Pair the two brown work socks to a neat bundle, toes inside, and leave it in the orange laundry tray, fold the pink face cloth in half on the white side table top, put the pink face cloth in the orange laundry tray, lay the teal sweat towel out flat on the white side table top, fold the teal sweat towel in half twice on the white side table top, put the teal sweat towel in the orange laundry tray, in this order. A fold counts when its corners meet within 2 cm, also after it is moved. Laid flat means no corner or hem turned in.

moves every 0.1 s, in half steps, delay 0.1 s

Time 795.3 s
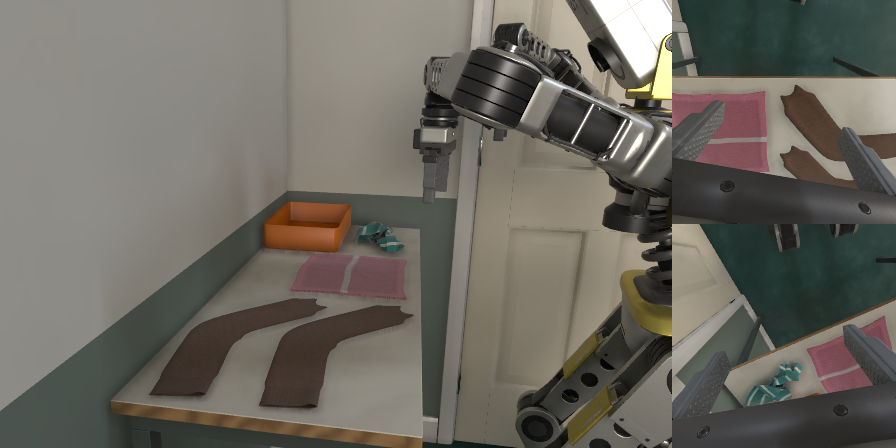C515 R593531541500600500462500407110e641489593 L544553479500600500463500407110e544503407

hold
B504500506
B515500520
B528501539
B539502553
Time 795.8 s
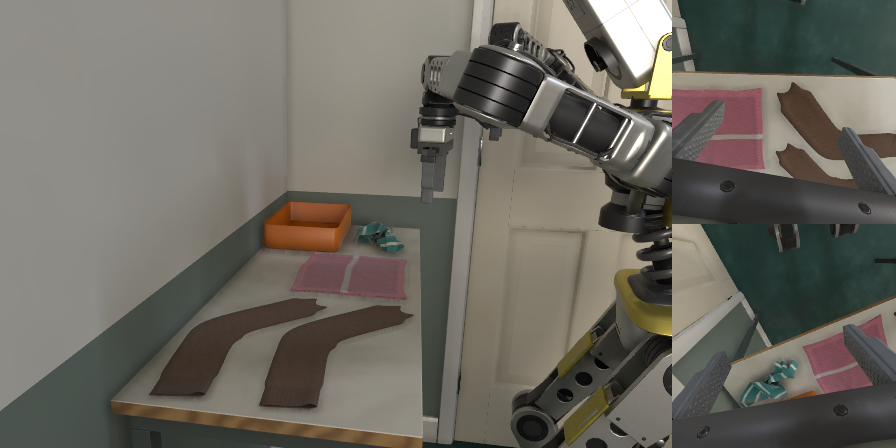C515 R587530541500600500466500406110e636489594 L541552477500600500466500406110e544503406

R494502499 L495502497 B544502560
R498500498 B542502558
B534502548
B521501530
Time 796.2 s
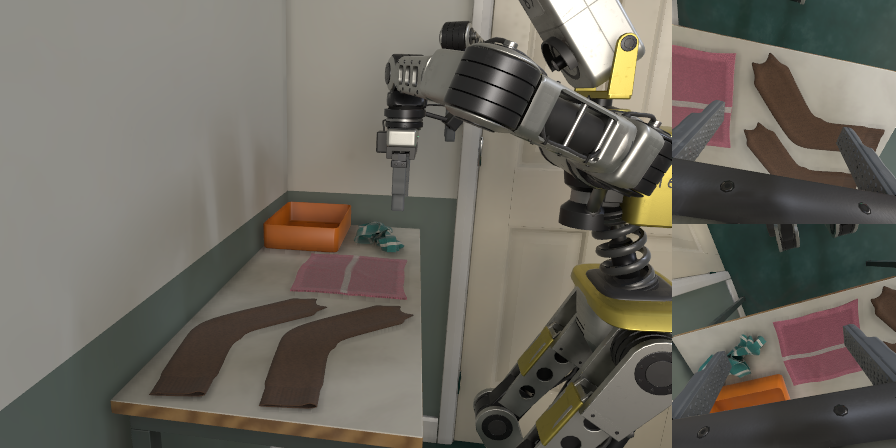C515 R562531536500600500480500402110e600489596 L526553466500600500481500402110e540503395

L504498501 B510500513
R507498503 L505498503 B511500508
B525501516
B541501527
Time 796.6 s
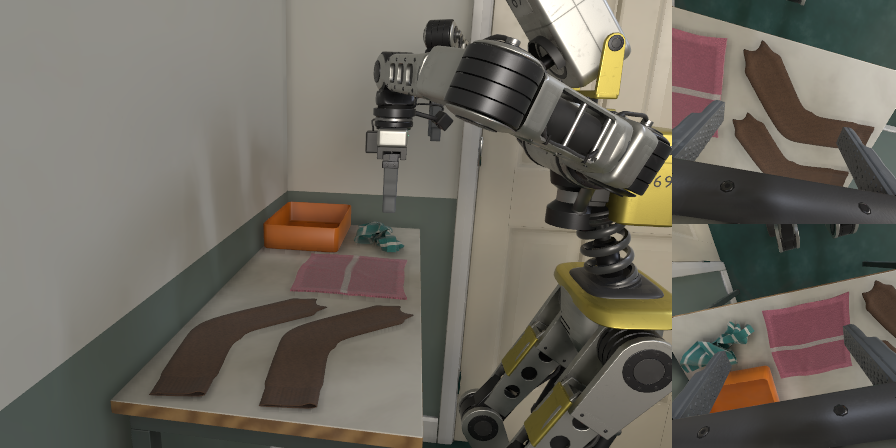C515 R552530533500600500486500401110e586489595 L521552461500600500487500401110e538503391

B552501535
R496502499 B556502537
B553502535
B543501529
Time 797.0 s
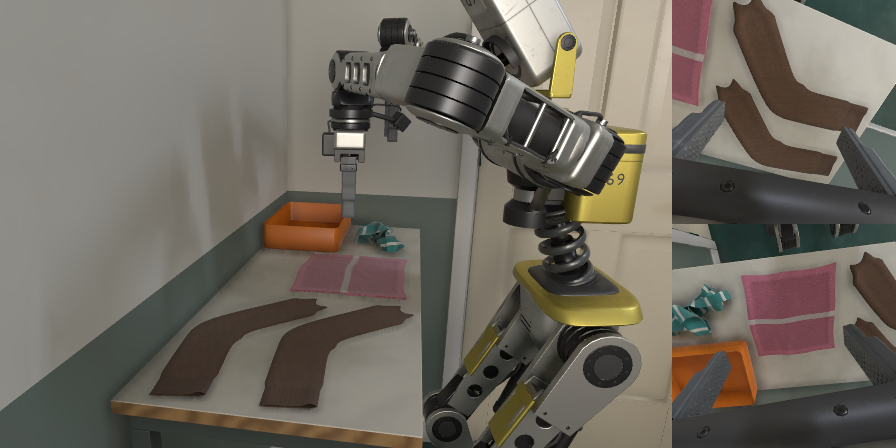C515 R524531528500600500497500400110e555489594 L500553452500600500497500400110e527503386

B528500520
B512500509
R507498503
hold
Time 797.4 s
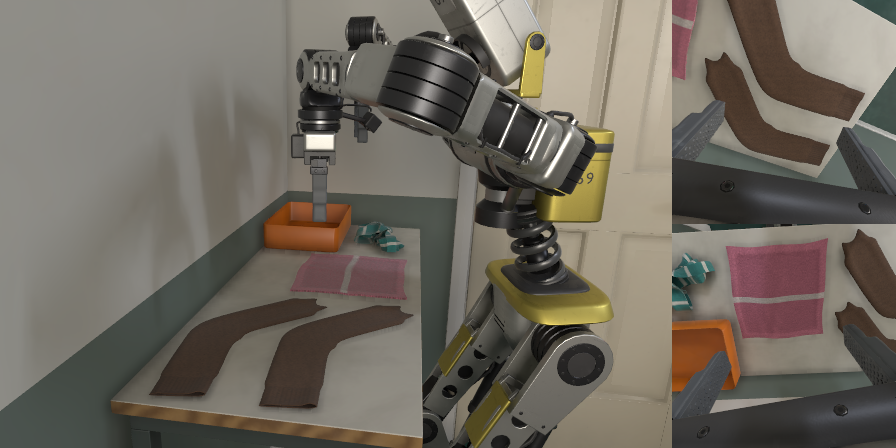C515 R511531524500600500502500400110e535489591 L491553447500600500502500400110e520503382

hold
hold
hold
hold
R493514489500508500495 L487508489500500500495
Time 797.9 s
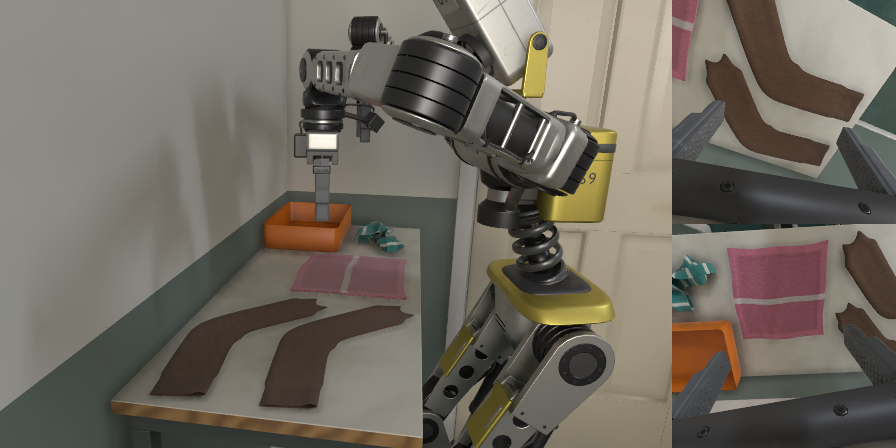C515 R512531524500600500502500400110e536489591 L492553448500600500502500400110e520503382

R487530476500518500486 L472516476500500500486
R480544464500526500500 L457526463500502500500
R476552456500530500491 L447530456500502500491
R473556453500534500500 L444532453500502500500
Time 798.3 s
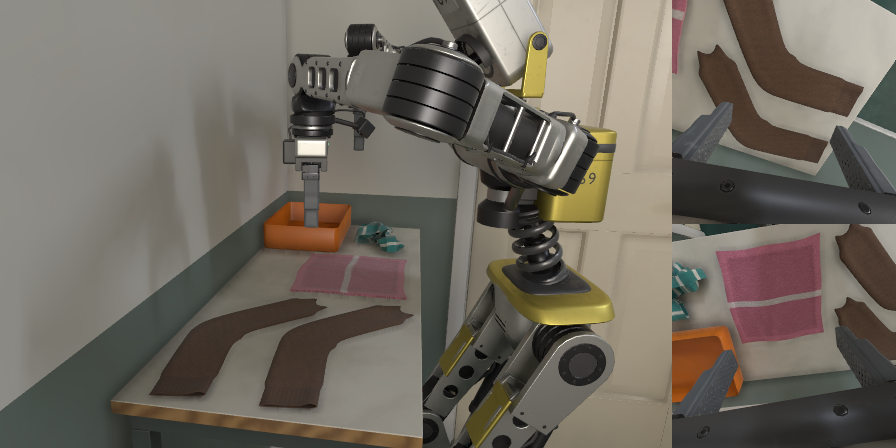C515 R509536520500600500490500400096e532489588 L486556443500600500502500400096e521506380

R473558453500534500491e464492457 L444532451500502500491
R473558453500534500500e465494454 L444532451
R473558453498534500492e463500453 L442532453500502502492
R473558453498534500500 L442534453
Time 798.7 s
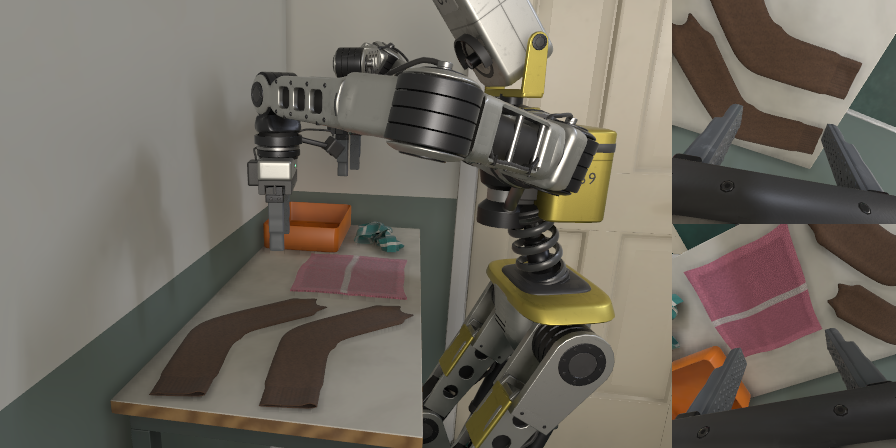C515 R503548510500600501466501406078e524488579 L474563433500600500500500400078e521511378

R473558453498534502491 L442532451498502500491
R473558453500534502500 L444532453498502500500
R473556455500534500491 L444532453500502502491
R473556453500534500500 L444534453
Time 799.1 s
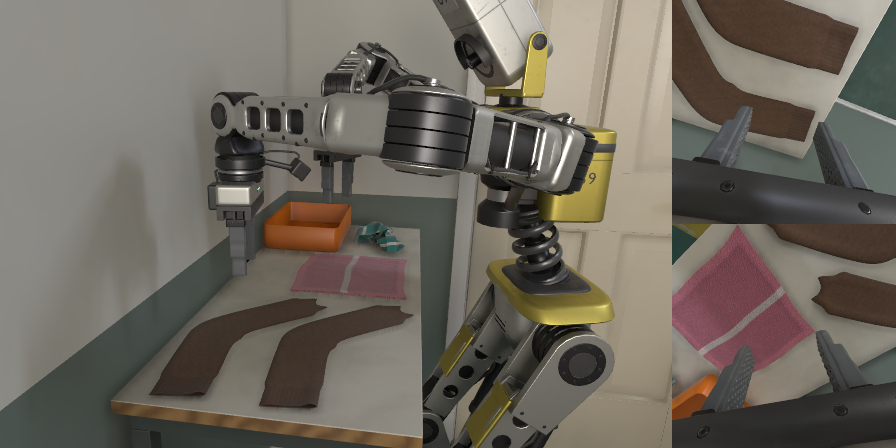C515 R498561500500600500444500417061e515489568 L462569423500600500499500400061e519515379

R473558453498534500491e471514443 L442532451500502500491
R473558453498534500500 L442532453
R474554457500534500495 L447530454498502500495
R479546462500528502500 L454526461498502502500
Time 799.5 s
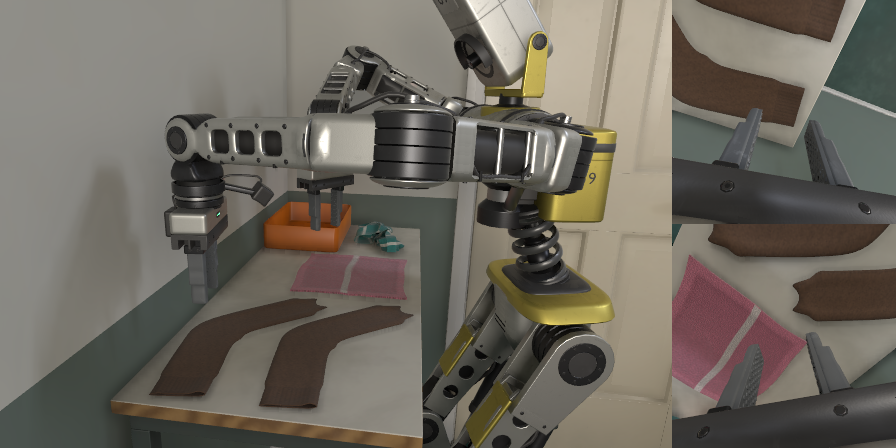C515 R492572491500600500427500432043e509493555 L451576414501600500498500400043e515519383

R483536471498520502500 L465520471
R491520486498512500500 L480510484
R497506495
hold
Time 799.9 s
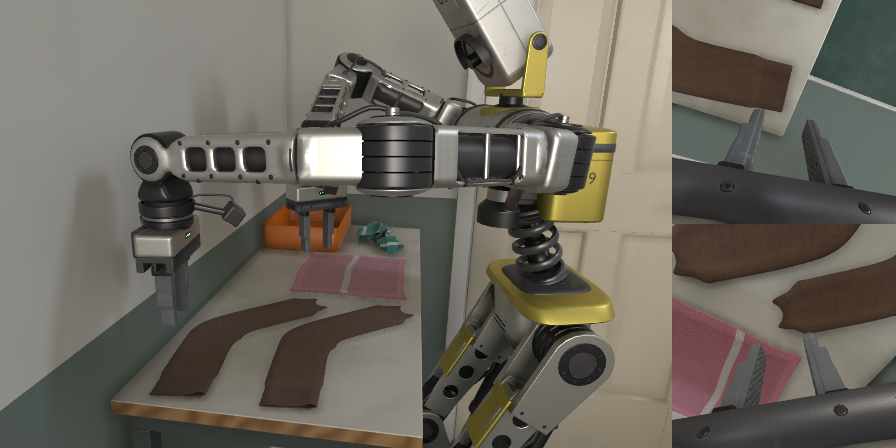C515 R488581484500600500415500447038e505497548 L443581407500600500497500400038e512522387

L502500500500500500500
L500500500
hold
R500510502 L500510500
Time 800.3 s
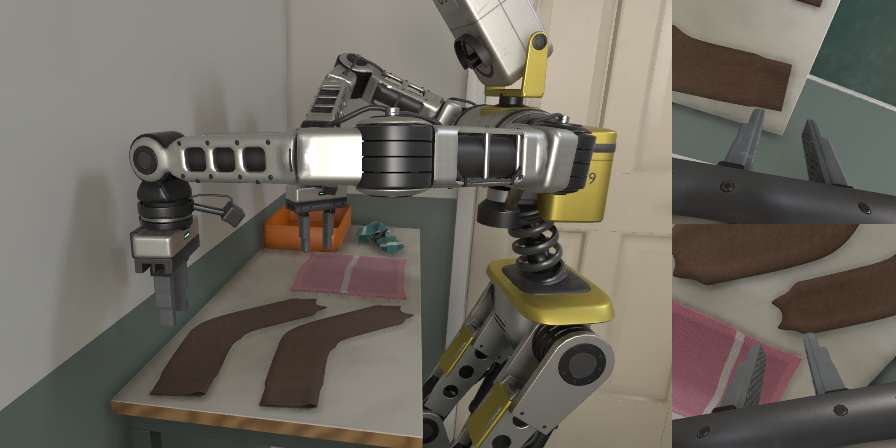C515 R488581483500600500415500448038e505497547 L442581406500600500496500400038e512522387

R500532502500502500500 L500532498
R498558502500504500500 L498558498
R498576502500506500500 L496578499500498500500
R498586502500506500500 L496586499
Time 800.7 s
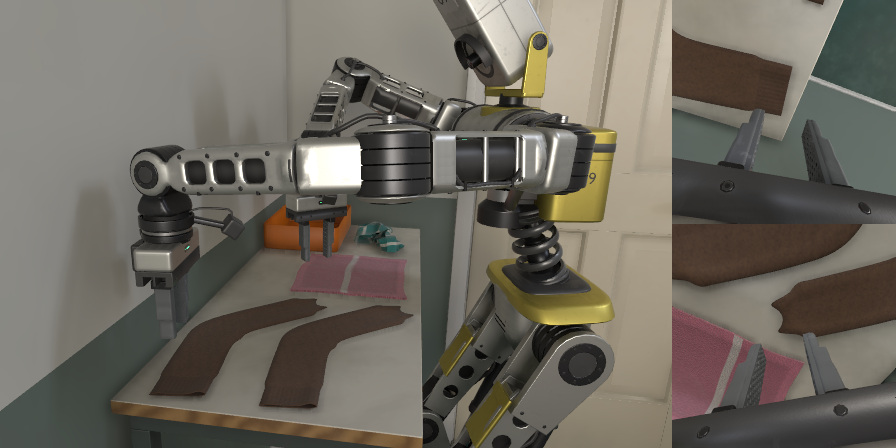C515 R488587484500600500414500449038e504500547 L442587406500600500497500400038e512525388

R498586502e486540474 L498586498
R498576502500502500500e489536478 L498576498
R500560500 L500560498
R500542500 L500542500
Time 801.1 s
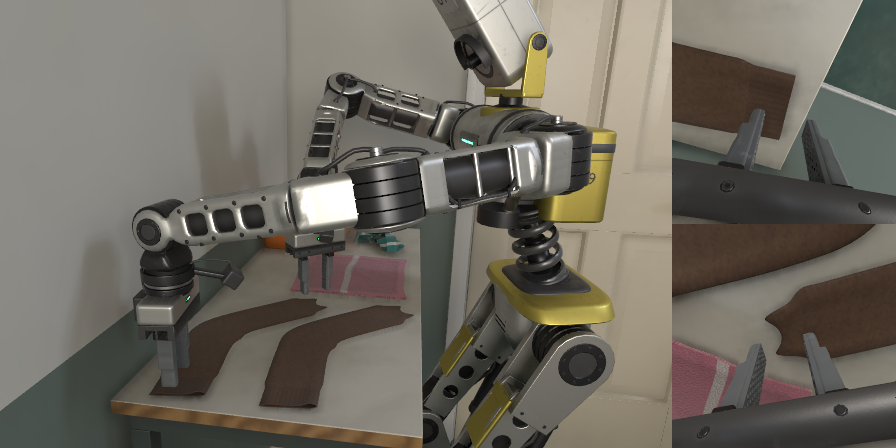C515 R488603484500600500413500451038e500509542 L442603406500600500497500400038e510534391

R500524500 L500526500
R500512500500502500493 L500512502500500500493
R498508498 L499506504
R493508497502500500486 L500506508500500500486
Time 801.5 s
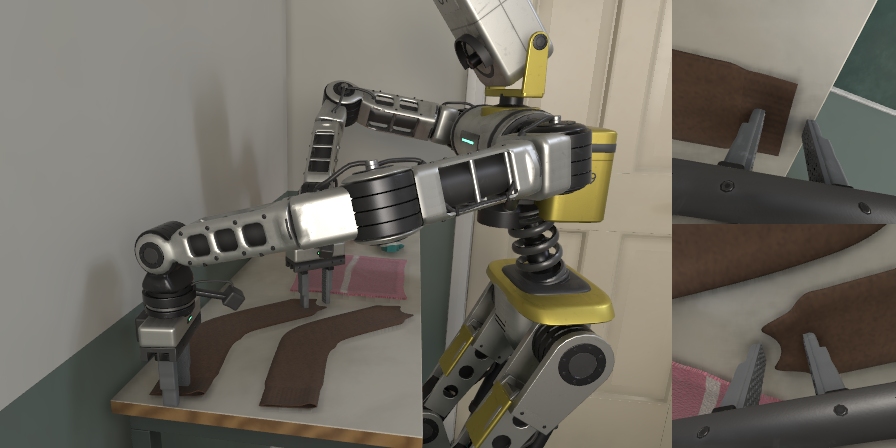C515 R488611484500600500413500452038e500512541 L442611406500600500497500400038e510537392

R491508496 L501506512
R491508496500500498491 L501506512500500500491
R488508494500500498500 L501506514
R491508496502500498495 L501506512500500498495
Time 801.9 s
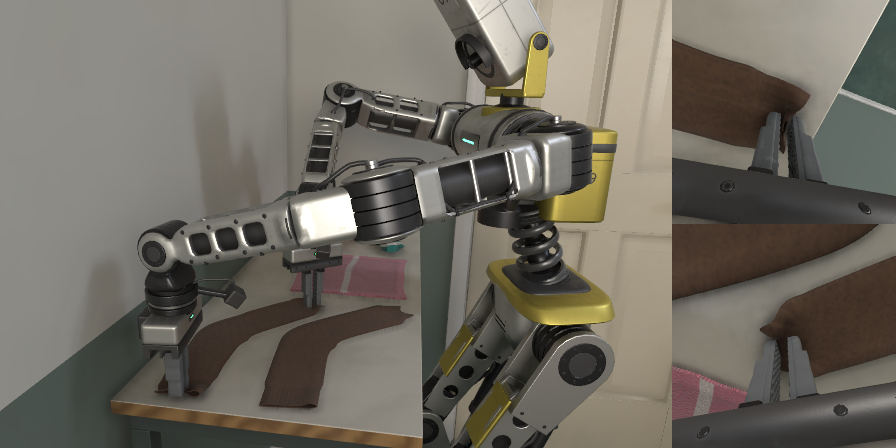C515 R486611483499600500412499452009e499513540 L442611408499600500497500400010e510537392

R491508496502500500495 L500506510500500498495
L499506506
L501506504
hold
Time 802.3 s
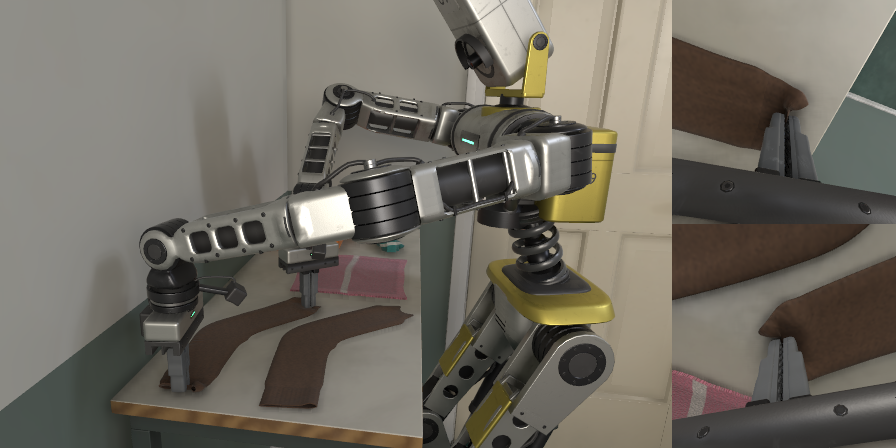C515 R484611482499600500412500452002e499514539 L442611410500600500498500400003e509537393

hold
hold
R504486499 L506484499e504480489
R512462499 L514460497
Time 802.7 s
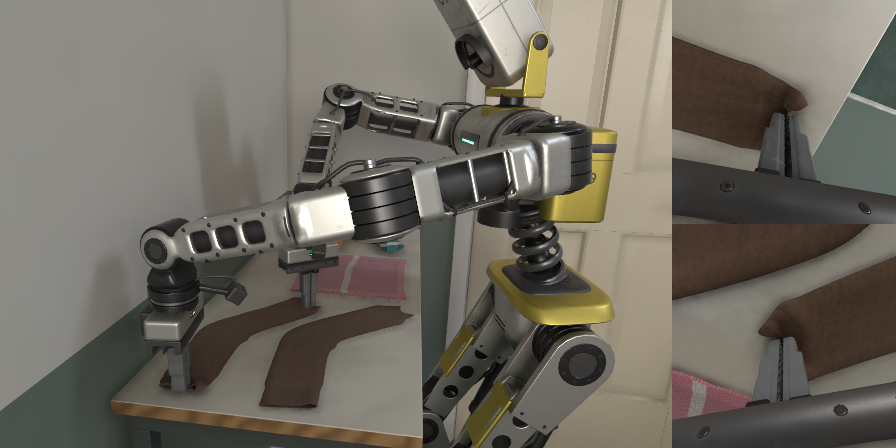C515 R484610482500600500412500452002e499514539 L442611410500600500498500400003e509537393

R524438497 L524436497
R536426494 L534426497
R548430493 L546428494
R559436491 L556438494500502500500
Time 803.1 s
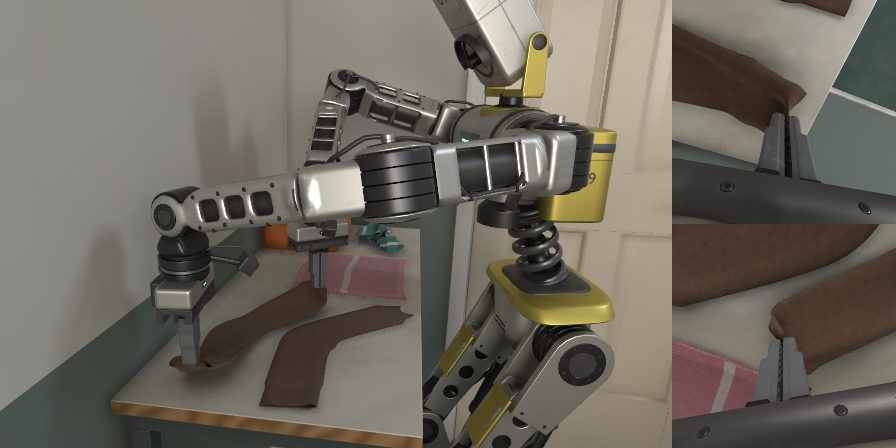C515 R490597481499600500412500452002e501506541 L447597409500600500497500400003e513529386

R569442489 L562444494
R571448488e520452496 L565448496500502498500
R561460490e517460494 L556458496500502498500
R548468493e513472495 L542468497
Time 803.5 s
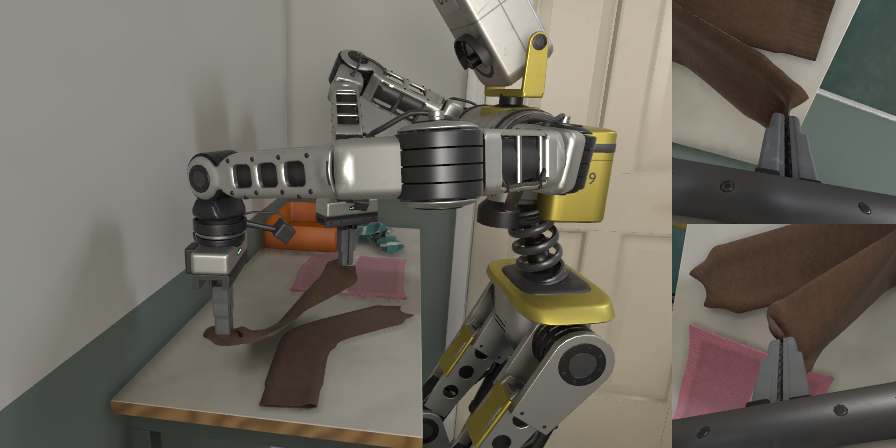C515 R504586479499600500412499452002e505496542 L460586408500600500496500400003e522522374

R526482496e508486498 L524482497
Re502496500
hold
hold
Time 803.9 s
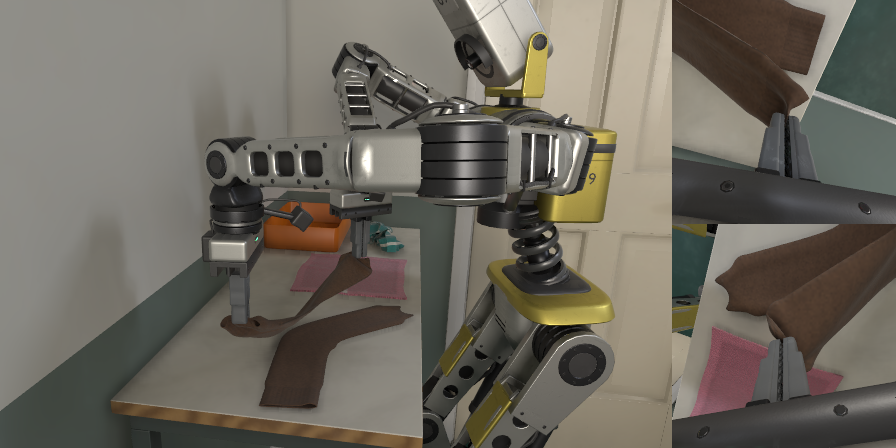C515 R509582478500600500412500452002e507492541 L465582408500600500496500400003e526520371

hold
hold
hold
hold
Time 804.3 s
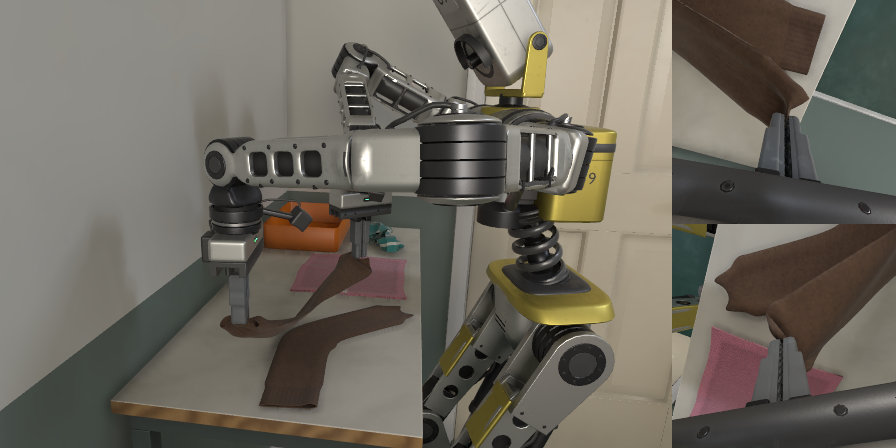C515 R509582478500600500412500452002e507492541 L465582408500600500496500400003e526520371

hold
hold
R516516498 L514516499
R534532497 L530532495
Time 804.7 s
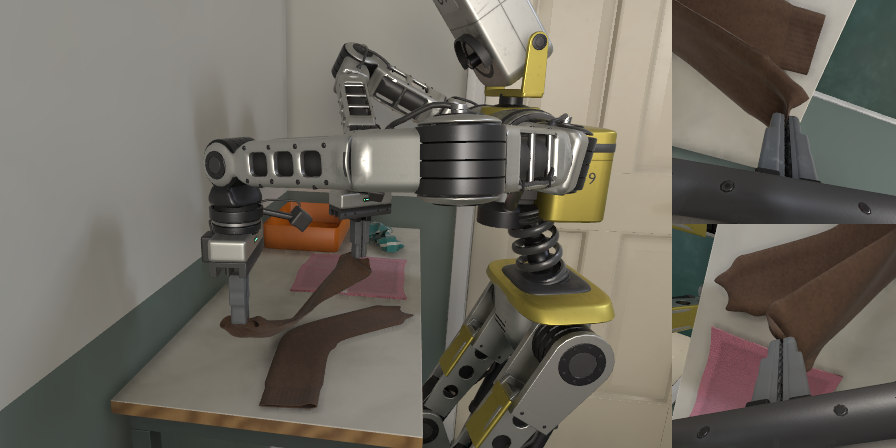C515 R509582478500600500412500452002e507492541 L465582408500600500496500400003e526520371

R550550495 L543550492
R556560496 L549560491
R556568496 L549568491
R552570495e495526442 L547572492
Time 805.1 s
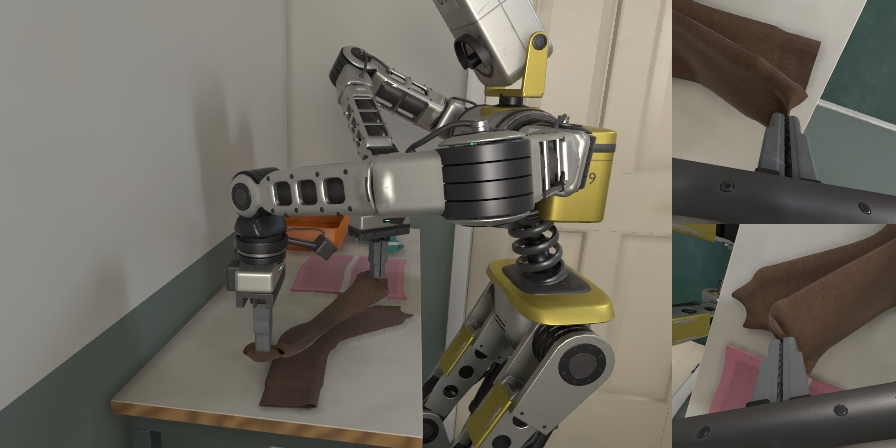C515 R520594477500600500412500452002e506494534 L474594406500600500496500400003e531524366

R540566495e496528446 L538568494
R530558495 L528558496
R518542496 L518540498
R512526497500500500509e492528492 L510526498500500500508
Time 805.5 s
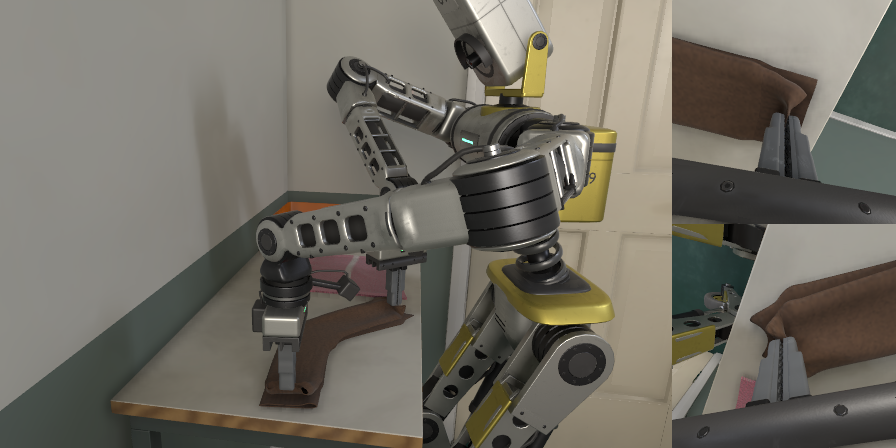C515 R528607476500600500412500452002e505501523 L482607405500600500496500400003e536529364

R509510502 L505512495
R509502504498500500517 L500502490500500500517
R512498508 L499496486
R512492510500500500509 L498492484500500500510
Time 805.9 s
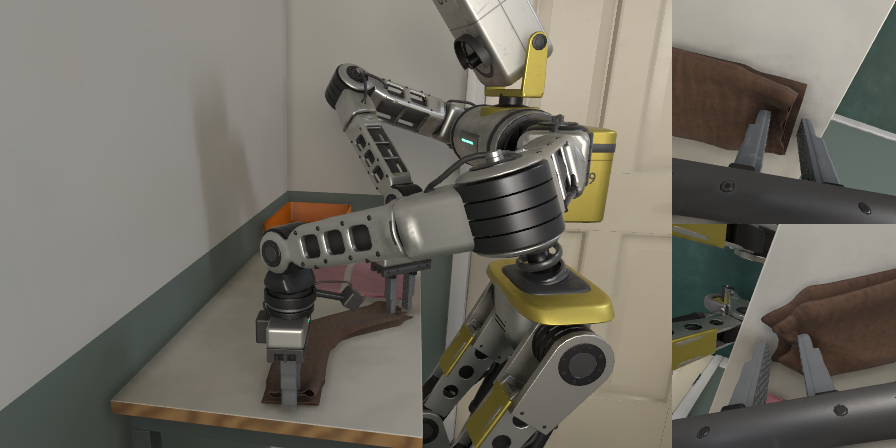C515 R530609477500600500412499452028e504504522 L482609403500600500496500400028e537530363

R510474508 L499474486
R507454511 L503454493
R497438523 L514440515
R486430538 L524434536
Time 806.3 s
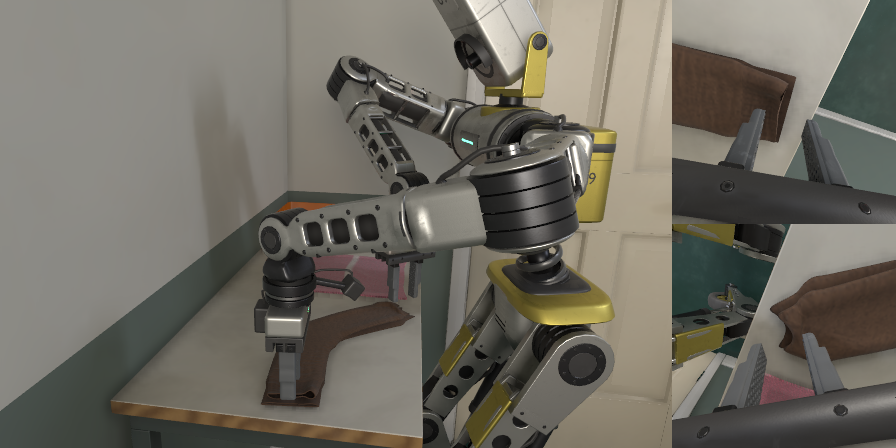C515 R531602479499600500412499452037e504500524 L483602401500600500496500400038e539528362

R474434559 L538440559e502474502
R467442573 L548450575500502500500
R464452580 L551460583500504500500
R464458576502502498500e535476609 L551468581500508500500
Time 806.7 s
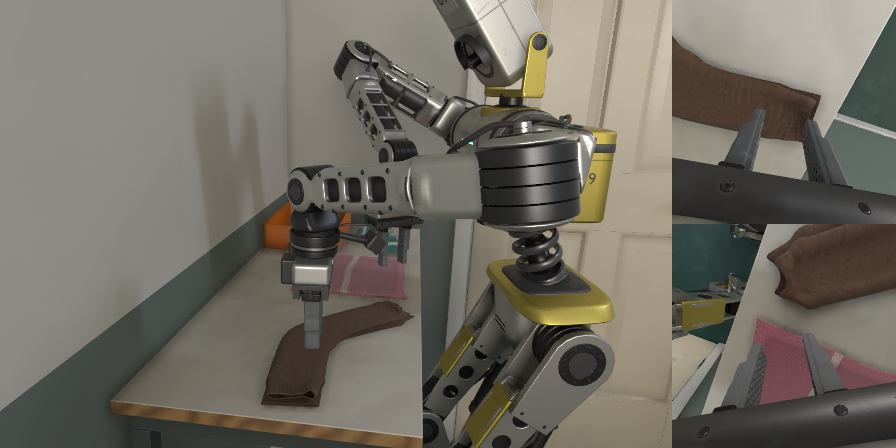C515 R527590490499600500412499452037e508490544 L490592412500600500495500400038e540524361

R466468567502506500500 L548480575500516500500
R466476561500508500500 L545490572498524500503
R469484554500510500500 L542498570496532501500
R469486552502510500500 L540502569496536501500
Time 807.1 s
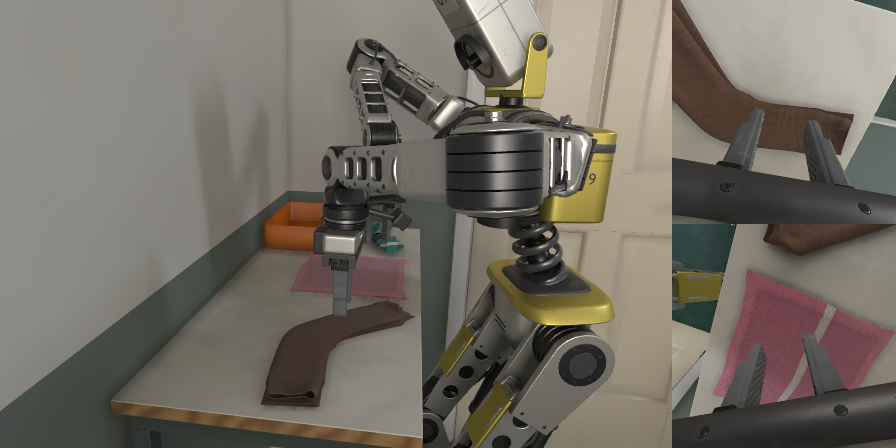C515 R519582506500600499410500456037e515487565 L501587430498600498481498402041e533522365

R468488550502510500500 L540504567496536501500e446490545
R470488548500510500500e527526566 L539504565497536503500e447488549
R470488550500512502500e527538568 L540504567497538503500
R468488550500512502500e529544565 L540504567496538501503
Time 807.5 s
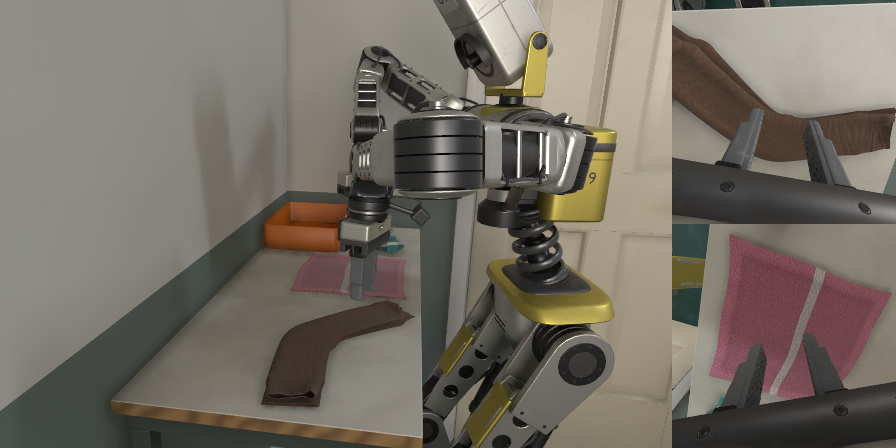C515 R512580517500600499407500463037e522490579 L510587445496600496456494410041e522520375

R468488550502510500500e530532553 L538502567498536500500
R470488550502510500500e531530546 L540504567498536502500
R470488550500512500500e532532544 L540504567497536503500
R470488550500512500500e530538542 L540502567497536503500
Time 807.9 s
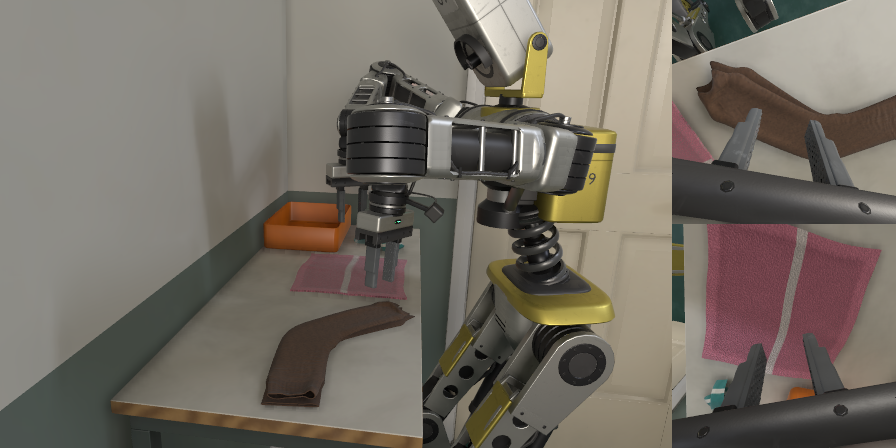C515 R506577527500600500404500470037e528498591 L519588459493600495433492426044e511519390

R470490550500510500500 L539502565496536501500
R472490547500510500500 L536504562496534501503
R476490540502508502500 L531504555498530502500
R480492531502506502500 L524502542498522502500
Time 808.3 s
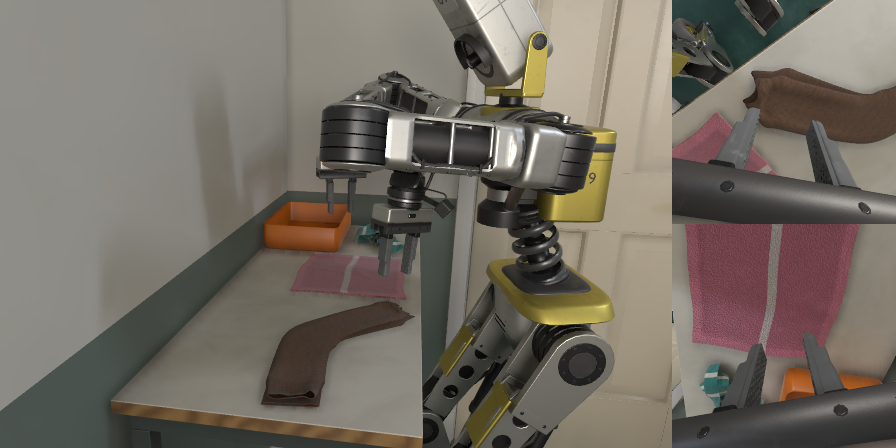C515 R500575538500600499402500478037e535505599 L527589472490599494417488446047e503519410

R489494517500504500500 L513500522500512500500
R495498505 L506500507
hold
L500500500500500500500
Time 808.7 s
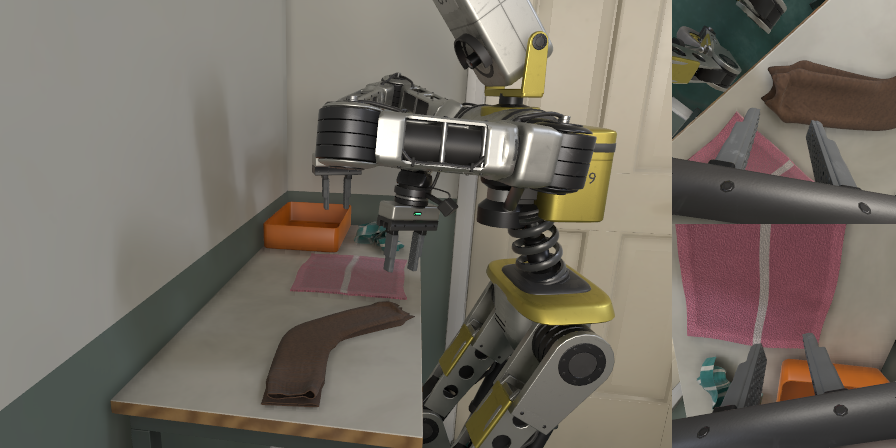C515 R498574541500600500402500481037e537506600 L529589477489599494413488452047e501519418

hold
hold
hold
L499524496
L501548496500502500500
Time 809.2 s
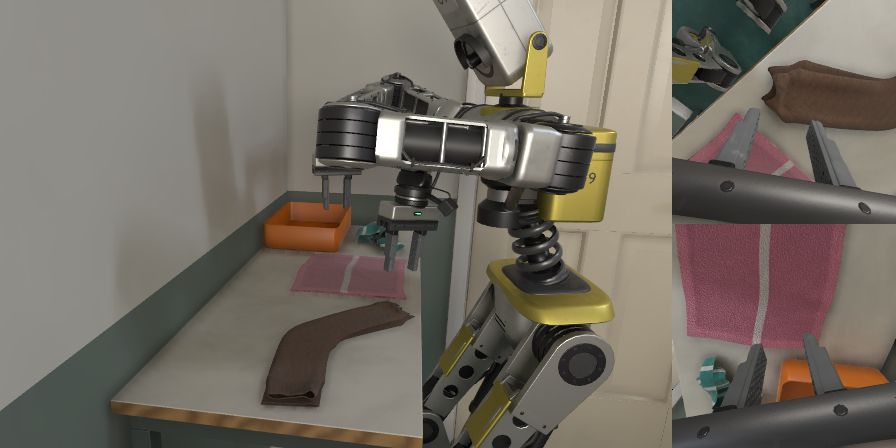C515 R498574541500600500402500480037e537506600 L529589477489599494413488453047e501519418

L501568496
L499576496500502500500
L499572496
L502556500
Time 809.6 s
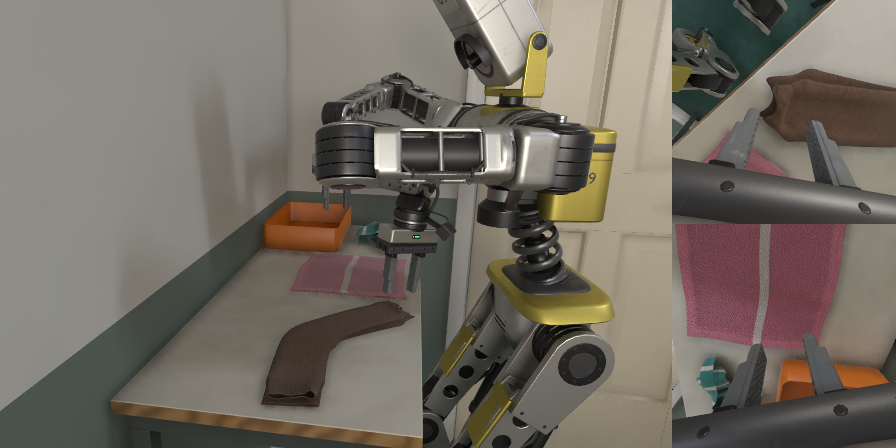C515 R498574541500600500402500480037e537506600 L529602476489599494412488454047e501527419

L500536500
L500520500500500500491
L496508499
L493506495500500500481
